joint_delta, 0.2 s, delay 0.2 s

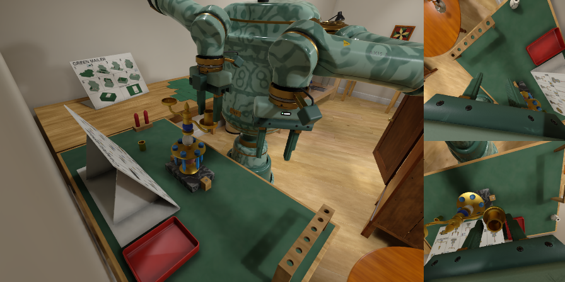R joints 118 -8 -107 84 141 -87 110, 399 105 299, 0 0 -100, -1 100 0, 50. L joints 90 69 -79 120 130 -118 -50, 402 319 282, 0 0 -100, 64 -77 0, 50. Torso joints 352. Base. Camera 756 485 546, -59 -60 -54, -73 69 3

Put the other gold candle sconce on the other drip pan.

R526506517493537469496506 L500500500500500500500500 B500500500
